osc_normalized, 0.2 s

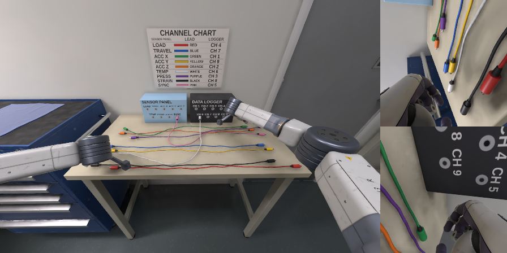R 776 -329 45, 3 -74 -67, 100 3 0, 11, tips 18 29 106, 17 66 108, 7 44 74, -10 40 66, -21 39 60. L 490 398 46, -4 74 -67, -100 -5 0, 11, tips 18 -29 107, 17 -65 108, 6 -44 74, -10 -40 66, -21 -39 60. Base. Head 0 34. Camera 139 0 433, 83 0 -55, 0 -100 0

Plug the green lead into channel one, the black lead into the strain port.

[0.005, -0.003, -0.102, 0.000, 0.000, 0.000, 0.76, 0.000, 0.000, 0.000, 0.000, 0.000, 0.000, 0.000, 0.000, 0.000, 0.000, 0.000, 0.000, 0.000, 0.000, 0.000, -0.001, 0.001, -0.105, 0.000, -0.007, -0.007, 0.77, 0.000, 0.000, 0.000, 0.000, 0.000, 0.000, 0.000, 0.000, 0.000, 0.000, 0.000, 0.000, 0.000, 0.000, 0.000, 0.000, 0.000, 0.000, 0.000, 0.000]
